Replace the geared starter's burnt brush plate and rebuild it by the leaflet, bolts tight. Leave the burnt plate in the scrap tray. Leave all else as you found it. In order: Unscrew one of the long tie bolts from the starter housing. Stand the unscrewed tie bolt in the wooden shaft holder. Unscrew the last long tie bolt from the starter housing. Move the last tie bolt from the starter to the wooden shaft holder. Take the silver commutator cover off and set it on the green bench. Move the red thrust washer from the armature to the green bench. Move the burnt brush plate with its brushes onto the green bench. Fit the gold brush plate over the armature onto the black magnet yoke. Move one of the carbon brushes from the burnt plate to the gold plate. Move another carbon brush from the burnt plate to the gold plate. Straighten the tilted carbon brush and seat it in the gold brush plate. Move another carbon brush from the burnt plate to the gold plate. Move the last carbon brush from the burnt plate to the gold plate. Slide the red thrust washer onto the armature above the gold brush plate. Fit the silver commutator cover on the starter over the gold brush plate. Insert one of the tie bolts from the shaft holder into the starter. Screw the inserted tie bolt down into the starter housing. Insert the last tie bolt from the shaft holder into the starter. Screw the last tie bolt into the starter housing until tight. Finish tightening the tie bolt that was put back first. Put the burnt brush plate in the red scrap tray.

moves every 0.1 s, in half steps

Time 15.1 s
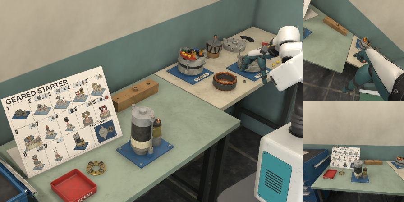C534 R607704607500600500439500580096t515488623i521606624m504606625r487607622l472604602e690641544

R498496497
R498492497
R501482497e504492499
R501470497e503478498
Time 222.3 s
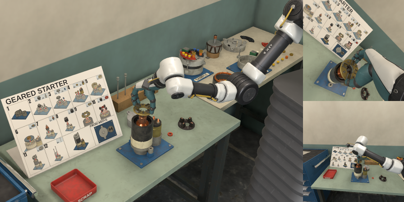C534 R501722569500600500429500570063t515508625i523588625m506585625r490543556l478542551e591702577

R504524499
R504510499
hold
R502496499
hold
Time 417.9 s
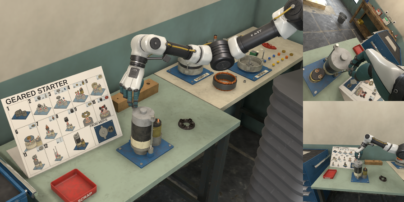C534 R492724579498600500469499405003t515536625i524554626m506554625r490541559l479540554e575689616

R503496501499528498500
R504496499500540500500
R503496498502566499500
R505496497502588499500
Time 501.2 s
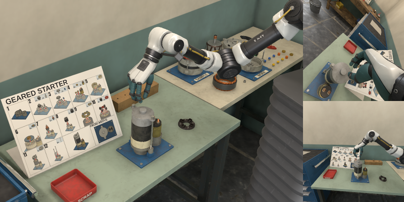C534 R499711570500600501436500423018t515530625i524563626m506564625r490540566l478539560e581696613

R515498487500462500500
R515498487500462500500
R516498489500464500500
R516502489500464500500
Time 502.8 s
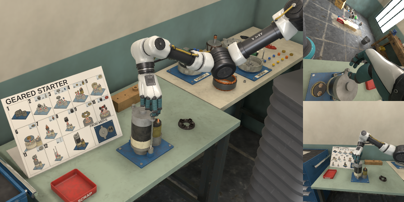C534 R509720561500600500529500404018t515530625i524563626m506564625r490540566l478539560e574690601

hold
hold
hold
R502504499500488500500
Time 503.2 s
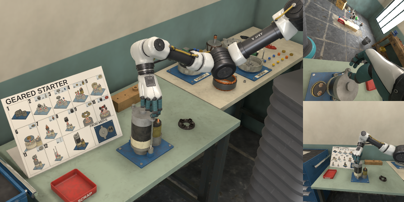C534 R509720561500600500531500405018t515530625i524563626m506564625r490540566l478539560e573690601

R502512499500478500500
R503514498500478500500
R503512498500484500500
R504508499
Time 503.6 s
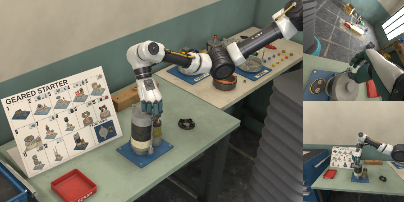C534 R509724561500600500544500410018t515530625i524563626m506564625r490540566l478539560e572688597

R503504501
R503502501
hold
hold
Rt500506500i500494500m500495500
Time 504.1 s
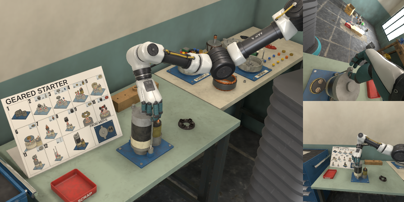C534 R509725561500600500544500410018t515530625i524563626m506564625r490540566l478539560e572688597

hold
Rt500506500i500494500m500495500
Rt500506500i500494500m500495500
Rt500505500i500498500m500495500
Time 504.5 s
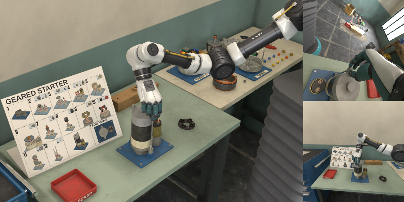C534 R509725561500600500544500410007t515536625i524558626m506558625r490540566l478539560e572688597

Rt500502499m500495500
Rt500500499i499500499m500494500
Rt501509497i499493498m500497498r500500499
Rt501515496i498491498m499496497r500500497l501500497
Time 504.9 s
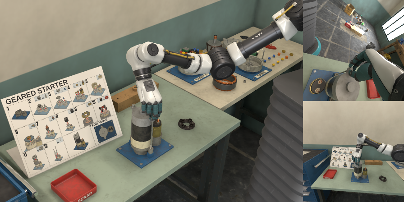C534 R509725561500600500544500410004t515536625i524557626m507554626r490540566l478539560e572688597

Rt501517495i498491497m499496496
Ri498492497m499494496r500500497
Ri498491497m500493496r500500497l501500497
R503496498m500492496r500500497
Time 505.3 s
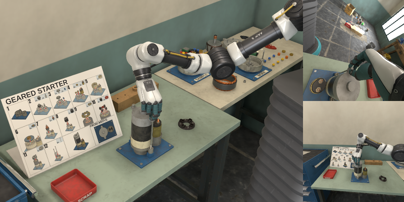C534 R509725561500600500544500410002t514539625i524555626m506556626r490540562l479539556e572688597

R503496498501502502500i498492497r500500497
R504496499500506500500t502515495m500493497r500500497l500500498
R503496501500512500500
R503496501500520500500t502517494i497492497m500492496r500501498l500501498
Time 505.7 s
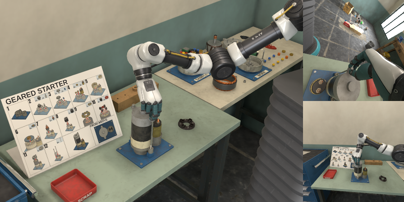C534 R509725561500600500540500408002t514539625i525555626m506556626r491539559l479539554e572689598

R503496501500530500500i497491497r499501498
R503496501500542500500
R503496501501568502500t504517494r499501499l500501499
R504496499501592502500
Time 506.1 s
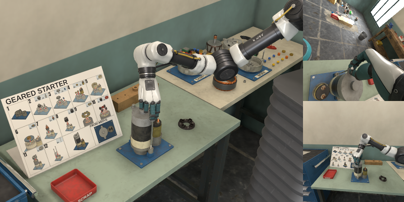C534 R509725561500600501510501400002t513539624i524555626m507557626r490540557l479540552e578694605

R504496499500604500500t504518493i498490496m499490495r500501499l500501499
R504496499498608501500r500501499
R503496498500610500500r500502499l500501499
R503496498500608500500t505518493
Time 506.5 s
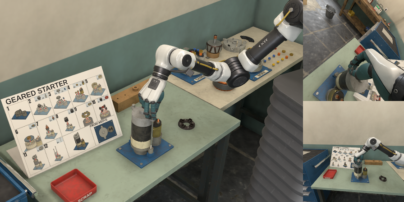C534 R510725561500600500440500420001t513540624i525554626m507557626r490542556l478542551e592705609

R502496496500610500500
R502496496500610500500
R502496496502608499500
R502496496502610499500
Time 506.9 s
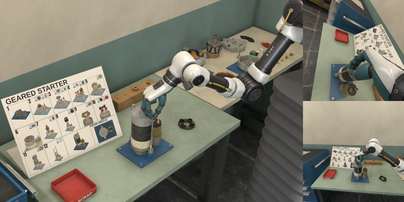C534 R510725561499600499401499484001t513540624i525554626m507557626r490543556l478542551e602711590

R502496496502608499500
R502496496502602499500t506519493i497492497
R501496497502586499500
R501496497500566500500
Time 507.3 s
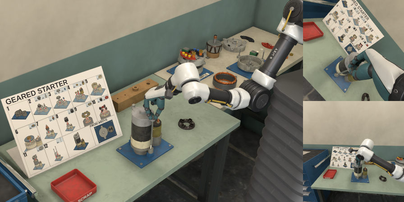C534 R510725560499600501414499550001t513539624i525554626m506557626r490543556l478542551e602707573

R502494499499540498500
hold
hold
R502494499500500500500
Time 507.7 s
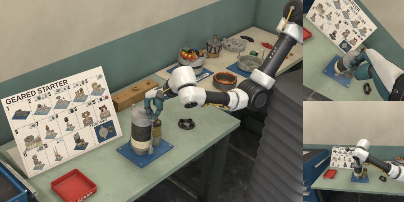C534 R510725560500600500424500565001t513539624i525554626m506557626r490543556l478542551e600705571

Rt507519493m499489494
hold
hold
Rt503510497i498496498m500494497
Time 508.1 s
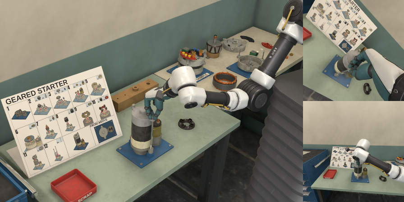C534 R510725560500600500424500565001t514539625i525554626m506557626r490543556l478542551e600705571

Rt499500500i501500500m501500500
Rt500498500i500502500m500503500
Rt500496500i500504500m500505500
Rt501493499i501508499m500508499r500499502l500499501
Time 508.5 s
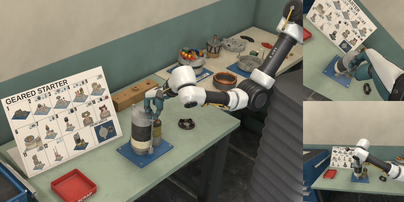C534 R510724560500600500424500565006t513536625i525556626m506559626r490543556l478542551e599705570

Rt502493499i499508499m500505499r500497503l501497503
Rt501496500i499505500m500501500r500498506l500499504
Rt501499500i498501500m500499500l500499503
Rr500500503l500501504
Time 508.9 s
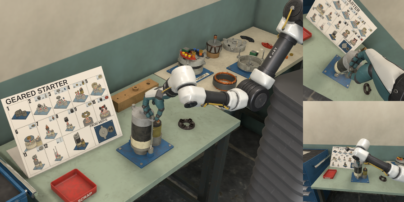C534 R510724560500600500424500565018t515531624i524563625m506563626r490540561l478540555e599705571

Rr500500502l501499504
Rr500500502l501499504
Rr500500502
Rr500500502
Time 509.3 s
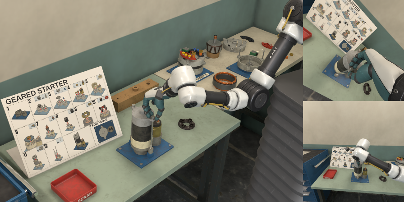C534 R510725560500600500424500565017t515531624i523563625m506563625r490540565l479539559e599705571

Rr500500502
hold
Ri500501500
R503498501500498500500t501505499i500498500m500498499
R503498501500494500500t501500500i500501500m500499500
R503498501500488500500t501505499i500498500m500497499r500500499
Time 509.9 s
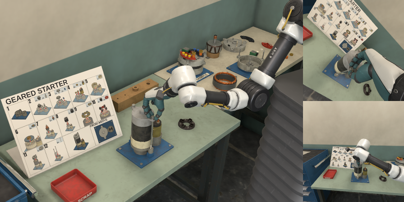C534 R510725560500600500422500563014t516533624i523562625m506562625r490540566l479539559e600705571

R503496501500480500500t500498500i500499500m500500501r500500501
R503498501500470500500i500499500
R501496502500458500500t499497501r500500501
R501496502498438501500
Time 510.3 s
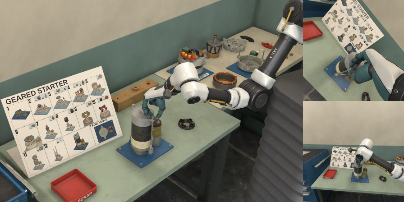C534 R510725560500600500409500542015t515532624i523561625m506561626r490540566l479539559e601707574

R503496501498420501500
R503498501501408502500
R503496501501408502500
R503496501500414500500
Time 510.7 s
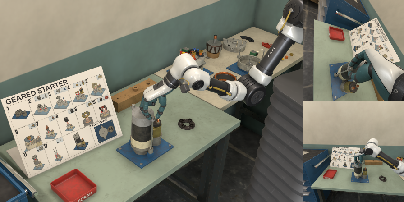C534 R510725561500600501402500481015t515531625i523562625m506561626r490540566l479539559e602710588

R503496501498428501500
R502496499498456501500
hold
R503496498499498498500
